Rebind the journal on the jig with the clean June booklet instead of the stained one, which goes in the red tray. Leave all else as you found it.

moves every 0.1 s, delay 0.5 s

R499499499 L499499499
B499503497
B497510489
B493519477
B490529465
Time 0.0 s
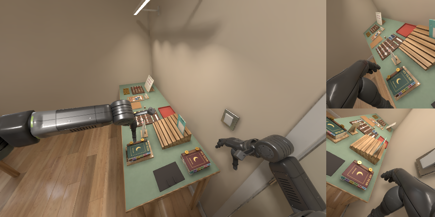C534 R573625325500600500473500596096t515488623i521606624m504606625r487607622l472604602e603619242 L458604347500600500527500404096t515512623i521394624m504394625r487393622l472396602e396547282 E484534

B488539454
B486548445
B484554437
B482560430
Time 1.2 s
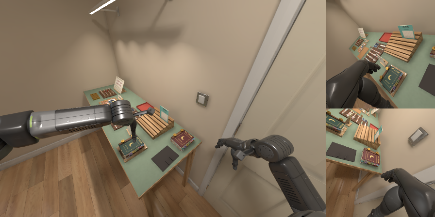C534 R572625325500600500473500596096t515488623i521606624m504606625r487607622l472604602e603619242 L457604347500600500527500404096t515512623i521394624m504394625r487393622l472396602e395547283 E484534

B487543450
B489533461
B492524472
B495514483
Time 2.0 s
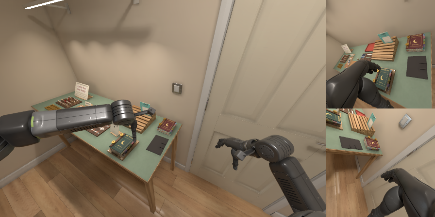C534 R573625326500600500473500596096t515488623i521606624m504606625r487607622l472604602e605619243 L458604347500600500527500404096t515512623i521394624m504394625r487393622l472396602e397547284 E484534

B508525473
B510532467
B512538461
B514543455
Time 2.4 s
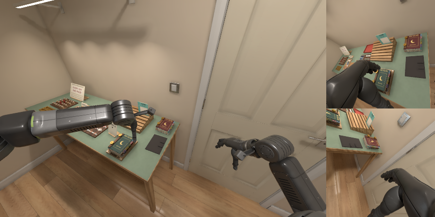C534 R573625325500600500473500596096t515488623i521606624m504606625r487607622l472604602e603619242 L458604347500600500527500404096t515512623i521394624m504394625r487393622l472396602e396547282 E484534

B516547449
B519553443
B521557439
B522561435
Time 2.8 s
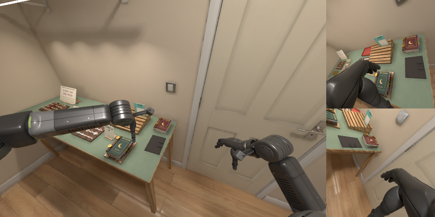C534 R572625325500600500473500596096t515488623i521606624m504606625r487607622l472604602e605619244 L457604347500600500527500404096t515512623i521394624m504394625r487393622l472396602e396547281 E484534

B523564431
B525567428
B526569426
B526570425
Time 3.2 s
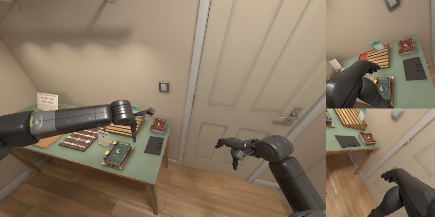C534 R572625325500600500473500596096t515488623i521606624m504606625r487607622l472604602e605619245 L457604347500600500527500404096t515512623i521394624m504394625r487393622l472396602e397547280 E484534

B526569425
B526569425
B525568427
B525568427
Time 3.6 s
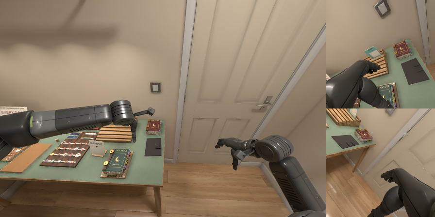C534 R572625325500600500473500596096t515488623i521606624m504606625r487607622l472604602e603619243 L457604347500600500527500404096t515512623i521394624m504394625r487393622l472396602e396547283 E484534

B524565430
B523562434
B521559437
L500500501 B519555441
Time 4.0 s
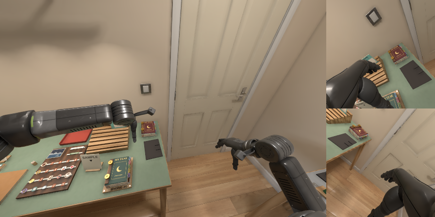C534 R573625325500600500473500596096t515488623i521606624m504606625r487607622l472604602e607619245 L458604347500600500527500404096t515512623i521394624m504394625r487393622l472396602e399547280 E484534

B518551446
B516546451
B514540457
B511534463
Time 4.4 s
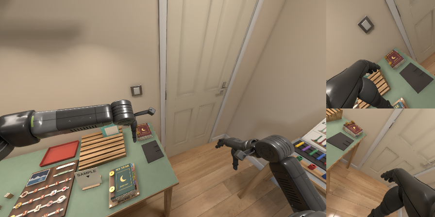C534 R573625325500600500473500596096t515488623i521606624m504606625r487607622l472604602e607619245 L458604347500600500527500404096t515512623i521394624m504394625r487393622l472396602e399547281 E484534

B509528471
B507522477
B505515484
B502508491
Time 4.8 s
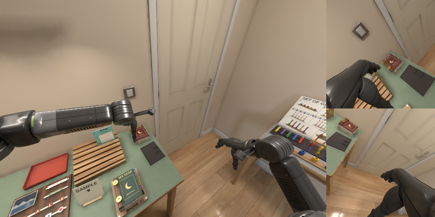C534 R573625325500600500473500596096t515488623i521606624m504606625r487607622l472604602e604619242 L458604347500600500527500404096t515512623i521394624m504394625r487393622l472396602e397547283 E484534

hold
hold
hold
hold
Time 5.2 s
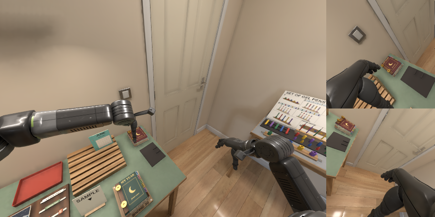C534 R573625325500600500473500596096t515488623i521606624m504606625r487607622l472604602e605619243 L458604347500600500527500404096t515512623i521394624m504394625r487393622l472396602e398547282 E484534

hold
hold
E509507
E532528
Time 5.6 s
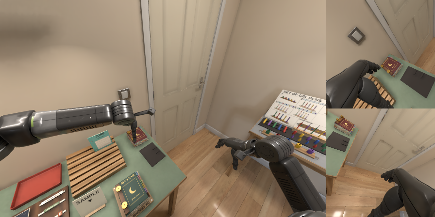C534 R573625325500600500473500596096t515488623i521606624m504606625r487607622l472604602e603619242 L458604347500600500527500404096t515512623i521394624m504394625r487393622l472396602e396547283 E484534

E565556
E593581
E606592
E598584
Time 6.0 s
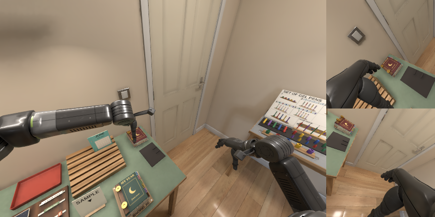C534 R573625325500600500473500596096t515488623i521606624m504606625r487607622l472604602e604619242 L458604347500600500527500404096t515512623i521394624m504394625r487393622l472396602e396547282 E484534

E569559
hold
hold
hold
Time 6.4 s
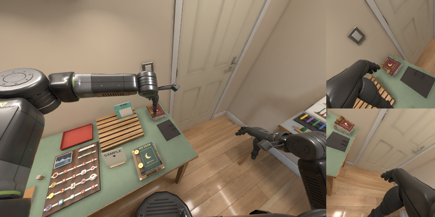C547 R597619303500600500500500600096t515488623i521606624m504606625r487607622l472604602e604613214 L492599355500600500500500400096t515512623i521394624m504394625r487393622l472396602e415541309 E500547

hold
hold
hold
hold
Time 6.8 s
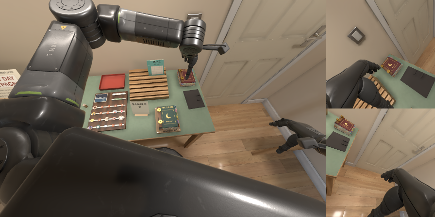C561 R614614274500600500529500596096t515488623i521606624m504606625r487607622l472604602e596608187 L529593354500600500471500404096t515512623i521394624m504394625r487393622l472396602e442536332 E516561

hold
Ri501500500r500487501l500497502
Ri502500500m501500500r500460494l502476507
Ri502500500m502500500r502439468l506444494
Rm502500500r503450451l507439465
Rr502476453l504463454
Rr501496474l501491465
Rr500500491l500500488
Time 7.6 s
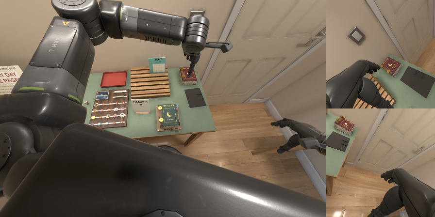C562 R615614273500600500530500596096t515488623i521606624m504606625r487604622l472604603e596608186 L530593354500600500471500404096t515512623i521394624m504394625r487393622l472396602e443535333 E517562

Rl501500498
Rr500500499l501500498 Lt500502500i500497499m500499500
Rl500501497 Lt500509496i500490495m500494497r500497499l500499499
Lt500516491i500483489m500487492r500492495l499494496
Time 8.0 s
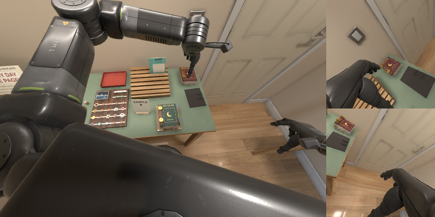C562 R615614273500600500530500596096t515488623i523606624m506606625r490540576l479537575e596608186 L530593354500600500471500404096t515512623i521394624m504394625r487393622l472396602e443535333 E517562

Lt503519487i500480485m500480486r500482488l498487490
Lt500516488m500486489r500481486l498484486
Rl501500500 Lt500509492i500491492m500491493l498485485
Lt498504496m500494495r500493494
Lt497501498r500497497l499494493
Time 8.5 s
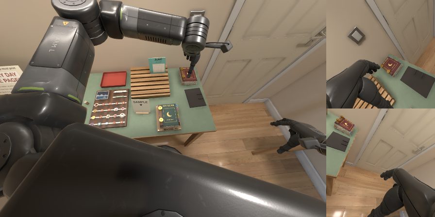C562 R615614273500600500530500596096t515488623i523606624m506606625r490540566l479538561e596608186 L530593354500600500471500404096t515515622i521391623m504392625r487393621l472396602e443535333 E517562

Rt500501500i500497501m500499500 Lt499499500i500502502m500501501r500501501l501501501
R493500502500498500500t500506501i500490501m500493500 L494501498500501500500t500494505i500508506m500509507r500508507l502505506
R484502505500495500500t500512501i500486501m500488500 L486504496500503500500t501488510i500513510m500512510r500512510
R468504511500490500500t500514501i501488500m500488500 L471510492500507500500t501489509i500506505m500505504r500505504l501505505
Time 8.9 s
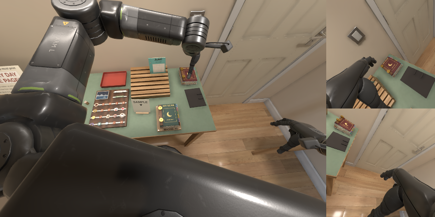C562 R615614273500600500530500596096t515488623i523606624m506606625r490540566l478539560e596608186 L530593354500600500471500404096t516535608i521372608m504374611r487373608l470381591e443535333 E517562

R452507516500485500500t500511500i501489500m500488500 L456516488500511500500i500505504m500505504r500505503
R441508520500481500500t500509500i500489500m500488500 L446520485500513500500t500499500i500503501m500502500l500503503e440511491
R437509522500479500500t500511500i500489500m500488500e503507519 L444520484500513499500t500508495i500502501m500501501r500501500l500501501e438509485
R436510523501478500500t500513500i500489500m500488500e502510526 L445520484499513500500t500502499i500501501m500501501r500501501
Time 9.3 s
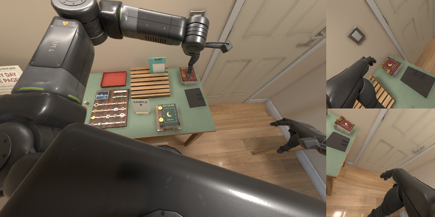C562 R615614273500600500529500596096t515488623i523604625m506606625r490540566l479539560e596608187 L530593354500600500470500404096t514535607i521371609m504371610r487371606l470379588e442535333 E517562

R436511522501479500500t500512500i500495500m500488500e500513532 L446521484499514500500t500498501
R437510522500479500500t500509500i500494500m500495500e497515537 L446520485500514500500t500496502
R436511522500478501500t500502500m500496500e491516543 L444521484500514500500t500497501
R437510522500479501500t500502500e485516544 L444521484499514500500t500502499
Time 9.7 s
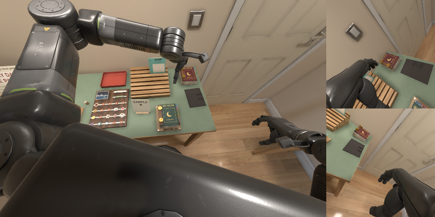C562 R600617278500600499513501599070t515504624i524587626m506590625r490540566l479539560e596609190 L516598350500600500460500409096t515524617i521381616m504381618r487380614l472384594e424539331 E517562

R438510522500480501500t500504499i500497499m500496499l500500499e480516544 L444521484499513500500t500499501
R439510522500480501500t500499500i500500499m500499500l500500499e476514544 L446520484500513500500
R439511522501479501500t500501500i500501500l500501500e473512544 L447520484500514501500
R439512520501479500500l500500501e471510541 L447520485500514501500
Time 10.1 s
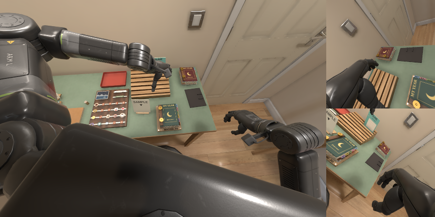C562 R574621288501600500483500598043t515518624i524576626m506575625r490540566l479539560e597613203 L494607343500600500442500418096t515525616i521383618m504382619r487382615l472385594e399543320 E517562

R439514517501480500500t500501500e469507536 L448519486500513500500
R440516512500482501500e469506528 L459515488500511500500
R442519507500484501500 L472511492500508501500
R445522504500485501500e480500522 L486506496
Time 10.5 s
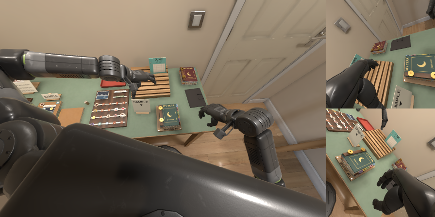C562 R545626298500600499451501587034t515522624i524571625m506571625r490540566l479539559e590620222 L469617336501600500426501433096t515524617i521383618m504382619r487382615l472385594e377547299 E517562

R449522503501486501500e493493527 L496501499
R460518502500489501500e497492524 L501499500
R473512501500493501500e493497515
R486506500500496501500
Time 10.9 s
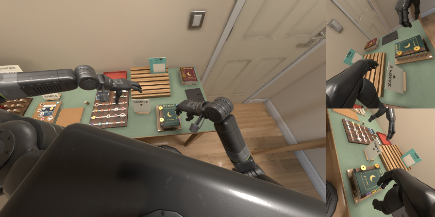C562 R520632306501600500428501569036t515521624i524573625m506572625r490540566l478539560e578623237 L448625330501600500415501447096t515523617i521383618m504382619r487382615l472385594e367550278 E517562

R495502499
R500500500500500501500
hold
hold
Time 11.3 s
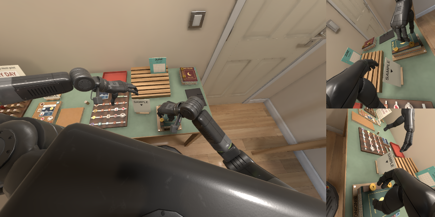C562 R498641307501600500415501553036t515521624i524573625m506572625r490540566l478539560e572621248 L444627329500600500413500450096t515523617i521383618m504382619r487382615l472385594e366550274 E517562

hold
R502499500
R503499500 L502499500
hold
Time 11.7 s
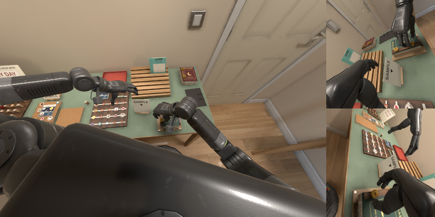C562 R494642307501600500414501550036t515521624i524573625m506572625r490540566l478539560e571621249 L444627329500600500413500450096t515523617i521383618m504382619r487382615l472385594e366550274 E517562

hold
hold
R501502498500503500500
R501506497500507501500t500506499i500497499m500497499l500500499
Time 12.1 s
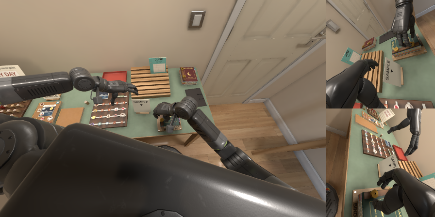C562 R494642307500600500414500550036t515521624i524573625m506572625r490540566l478539560e571621249 L444626329500600500413500450096t515523617i521383618m504382619r487382615l472385594e366550274 E517562

R501508498500508501500t500502500i500498500m500498500
R501508500500508500500t500505499i500497499m500497499
R500508500500508500500t501512497i499494499m500494498r500500497l501501498
R500507500500508500500t500501500i500497500m500498500r500500501l501500500
R501505500500506500500t500504501i500493501m500494501r500500501
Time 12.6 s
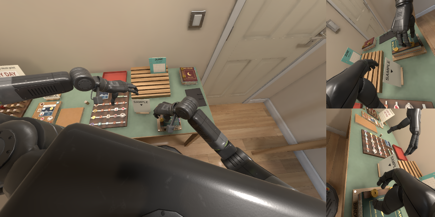C562 R495643307500600500414500552036t515521624i524573625m506572625r490540566l478539560e571622248 L444626329500600500413500450096t515523617i521383618m504382619r487382615l472385594e366550275 E517562

Rt500497501i500502501m500501501
R501500500t501509498i499497499m500496499r500500498l500500499
R501499500500499500500t501516495i499494498m500493497r500500497l500500497
R501499500500498500500t501517495i499492498m500491497l501500497
